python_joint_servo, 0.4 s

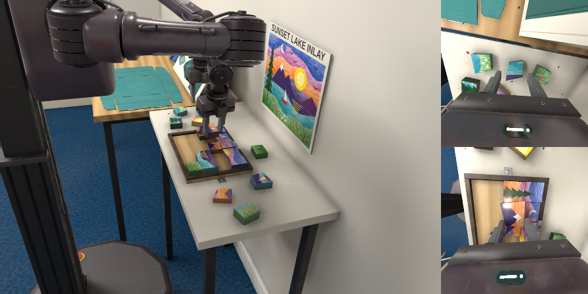R joints 89 16 -108 97 -63 0 73, 422 19 876, -2 15 -99, 99 13 0, 42. L joints 100 52 -125 100 -62 1 -129, 464 286 861, 0 0 -100, 100 8 0, 57. Torso joints 756. Base. Camera 91 -945 1445, 30 79 -53, 94 -33 4
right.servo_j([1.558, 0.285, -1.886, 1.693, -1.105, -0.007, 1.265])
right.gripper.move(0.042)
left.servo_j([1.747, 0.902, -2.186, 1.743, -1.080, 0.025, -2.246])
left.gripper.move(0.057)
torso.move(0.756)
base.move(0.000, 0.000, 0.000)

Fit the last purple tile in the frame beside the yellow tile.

right.servo_j([1.558, 0.290, -1.888, 1.693, -1.103, -0.007, 1.261])
right.gripper.move(0.032)
left.servo_j([1.745, 0.898, -2.185, 1.744, -1.080, 0.024, -2.240])
